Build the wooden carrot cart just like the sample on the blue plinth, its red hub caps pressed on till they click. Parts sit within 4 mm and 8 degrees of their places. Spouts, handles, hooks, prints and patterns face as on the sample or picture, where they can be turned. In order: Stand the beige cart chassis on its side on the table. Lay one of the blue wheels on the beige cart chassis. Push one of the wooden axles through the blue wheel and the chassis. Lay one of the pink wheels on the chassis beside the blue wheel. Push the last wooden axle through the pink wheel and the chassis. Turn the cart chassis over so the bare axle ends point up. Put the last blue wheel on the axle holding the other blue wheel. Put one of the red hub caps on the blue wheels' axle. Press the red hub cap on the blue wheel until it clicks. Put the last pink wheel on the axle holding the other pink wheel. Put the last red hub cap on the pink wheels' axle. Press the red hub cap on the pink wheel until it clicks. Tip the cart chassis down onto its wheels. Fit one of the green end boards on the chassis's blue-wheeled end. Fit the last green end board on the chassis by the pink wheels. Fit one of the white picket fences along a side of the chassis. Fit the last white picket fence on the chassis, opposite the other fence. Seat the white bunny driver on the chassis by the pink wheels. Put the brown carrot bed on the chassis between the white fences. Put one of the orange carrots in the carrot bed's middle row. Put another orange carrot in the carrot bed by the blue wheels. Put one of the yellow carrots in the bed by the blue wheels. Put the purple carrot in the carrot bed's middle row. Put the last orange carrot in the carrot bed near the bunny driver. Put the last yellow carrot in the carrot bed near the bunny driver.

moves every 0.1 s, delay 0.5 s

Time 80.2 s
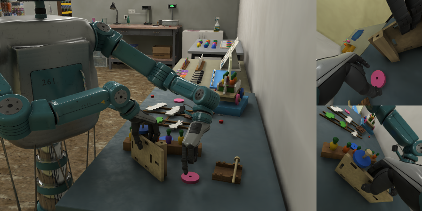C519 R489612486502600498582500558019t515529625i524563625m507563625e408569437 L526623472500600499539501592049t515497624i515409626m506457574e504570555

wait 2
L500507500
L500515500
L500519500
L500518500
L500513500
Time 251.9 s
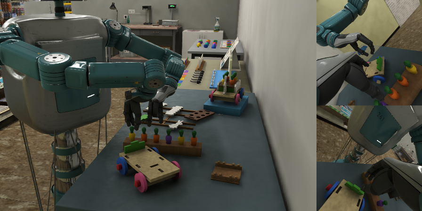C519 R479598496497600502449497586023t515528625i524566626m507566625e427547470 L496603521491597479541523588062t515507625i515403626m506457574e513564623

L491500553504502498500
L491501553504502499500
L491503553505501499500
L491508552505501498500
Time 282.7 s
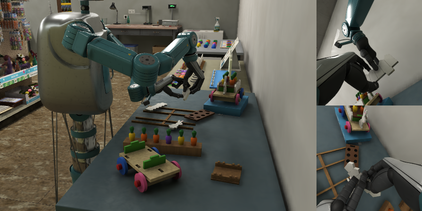C519 R533593582458591497590542507003t515536624i525555626m506553625e489557525 L530594589591542505458591498024t515481624i515427625m506455562e470583659

Lt500502500i500498500
Lt500505500i500494500m500500502
Lt500505500i500494500m500501506
Lm500501508
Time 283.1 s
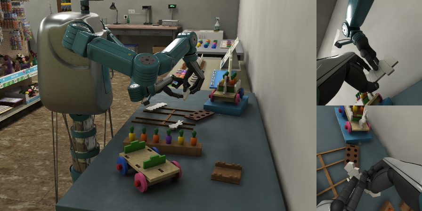C519 R533593582458591497590542507003t515536624i525554626m506553625e489557525 L530594589591542505458591498027t515483624i515426625m506455562e470583659

Lm500501507
Lm500500505
Lm500500503
R501501500 L499499500m500500502
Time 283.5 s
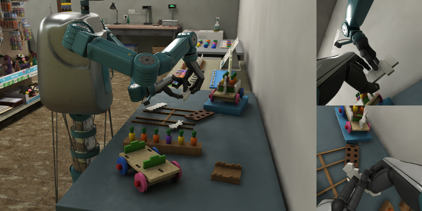C519 R533593582458591497590542508003t515536624i525554626m506554625e489557525 L530594589591542505458591498032t515486624i515421626m506456564e470583659

R506503499 L492496500e495505502
R512505495500499499500 L485493500e491511503
R516505479501496497500 L482492500e488513502
R517504462502494495500 L483492499e488512501
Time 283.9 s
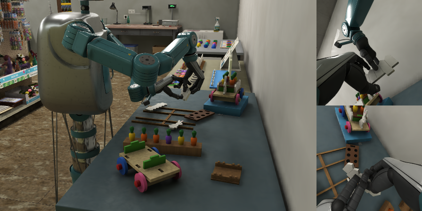C519 R533593582458591497590542508003t515536624i525554626m506554625e489557525 L530594589591542505458591498036t515488624i515419625m506457572e470583659

R511501450502493493500 L489495498e491507500
R502500446502492492500
R492499446502491493500 L499500500
R484500447502492494500
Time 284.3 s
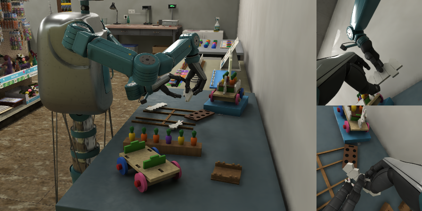C519 R536594581459591497591541509003t515536624i525554626m506554625e489557525 L526592589591542504458591498036t515489624i515419625m506457574e468586659

R480500448502492493500
R479500448502492493500
R479499448503492494500
R479500448503492494500
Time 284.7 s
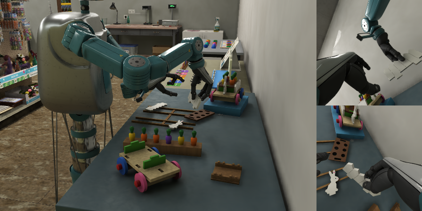C519 R540595560468595496593532520003t515536624i525554626m506554625e482556512 L522590589591542505458591498036t515489624i515419625m506457574e465589660

R478500448502492494500
R478500449502493494500
R476503450502493494500
R474507452502493494500
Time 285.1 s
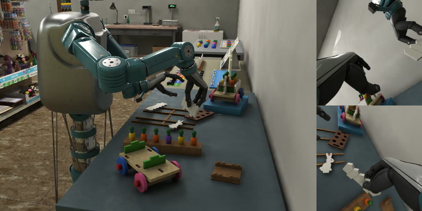C519 R531595535480598496592521534003t515536624i525554626m506554625e459552489 L522591589591542504458591498036t515489624i515419625m506457574e465589660

R469512455502493495500
R466516459502494495500e470466498
R464519462501495495500
R465520464501495495500t503513496i497492497m500494497
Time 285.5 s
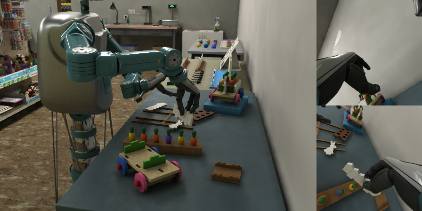C519 R522595513489599497589511544003t515536624i525554626m506554625e439539479 L522591589591542504458591498036t515489624i515419625m506457574e465589660

R472520473501496497500
R482519483500497498500
R491514492
R496508497500499500500
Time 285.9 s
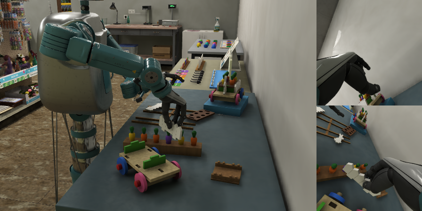C519 R511601498496600499586504551003t515536624i525554626m506554625e429527478 L522591589591542505458591498036t515489624i515419625m506457574e465589660

R499504500
hold
hold
hold
